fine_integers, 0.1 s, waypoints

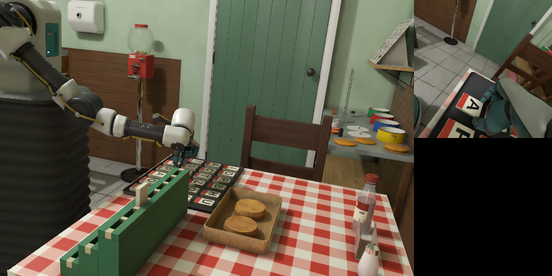R 525 34 20, -19 7 -98, 23 97 2, 20, tips 16 20 125, 15 67 126, 6 44 74, -10 40 66, -21 39 59. Base. Camera 722 -1199 498, -8 95 -29, 99 10 7
52539,3392,1975,-3438,-29264,-658,2015,1556,2042,12497,1495,6739,12569,646,4375,7386,-993,4033,6557,-2105,3941,5933,0,0,0

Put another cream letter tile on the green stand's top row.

52497,3422,1821,-3376,-29247,-767,442,1656,4042,11997,1795,5039,12069,644,4372,7134,-993,4031,6289,-2005,3941,5633,-7,-24,-2
